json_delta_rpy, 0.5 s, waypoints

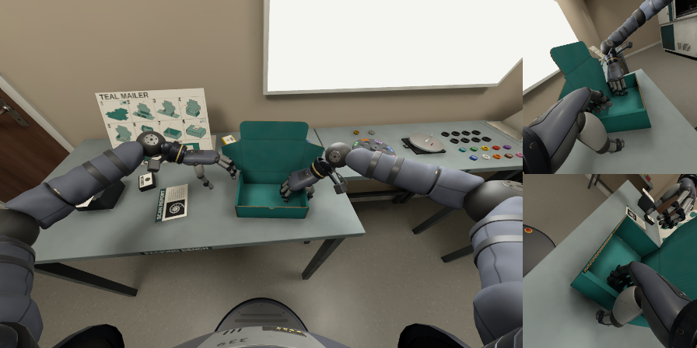R 493 -133 870, 1 -7 -100, -2 100 -7, 63, tips 15 8 124, 22 86 126, 4 86 125, -12 86 121, -27 88 109. L 498 132 969, -16 -39 -91, -28 90 -34, 68, tips 15 -5 124, 21 -88 125, 4 -88 125, -13 -88 122, -28 -90 109. Base. Head 0 48. Camera 127 1 1410, 67 0 -74, 0 -100 0

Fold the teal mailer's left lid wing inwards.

{"right": {"position": {"x": -2.6, "y": -5.4, "z": -14.2}, "rotation": {"roll": -2.2, "pitch": 0.5, "yaw": 0.4}, "grip": 0.63, "thumb": {"thumb_x": 0.1, "thumb_y": 0.1, "thumb_z": 0.0}, "index": {"index_x": 0.5, "index_y": -3.0, "index_z": 0.0}, "middle": {"middle_x": 0.0, "middle_y": -0.9, "middle_z": 0.6}, "ring": {"ring_x": 0.0, "ring_y": 0.6, "ring_z": -0.1}, "little": {"little_x": 0.3, "little_y": -0.1, "little_z": -0.1}}, "left": {"position": {"x": 39.6, "y": 41.7, "z": 16.4}, "rotation": {"roll": -8.0, "pitch": 2.9, "yaw": 18.2}, "grip": 0.71, "thumb": {"thumb_x": 0.4, "thumb_y": 0.2, "thumb_z": 0.1}, "index": {"index_x": -0.1, "index_y": 0.6, "index_z": -0.3}, "middle": {"middle_x": -0.1, "middle_y": -0.2, "middle_z": 0.0}, "ring": {"ring_x": 0.1, "ring_y": 0.4, "ring_z": -0.2}, "little": {"little_x": 0.1, "little_y": 0.7, "little_z": 0.7}}, "base": {"forward": 0.1, "left": 0.0, "turn_left": 0.0}}
